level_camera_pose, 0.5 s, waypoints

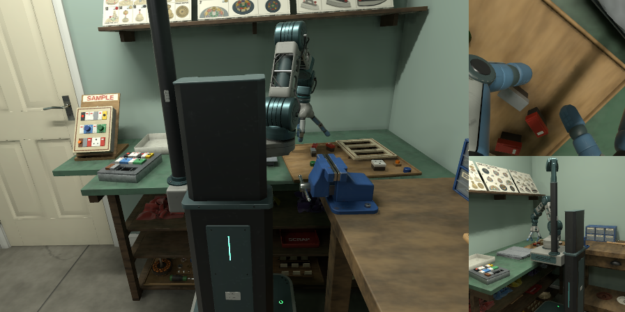R 278 438 1299, -7 100 1, 11 0 99, 49, tips 0 -34 158, 124 0 138, 0 34 157, -124 0 138. Base. Camera 539, -2 37 93, 100 6 0
R570610575493600501511500599049t500500500i500500500m500500500r500500500 B500500500

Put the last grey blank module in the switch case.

R585618572494600501511500599050t500499500i499500500
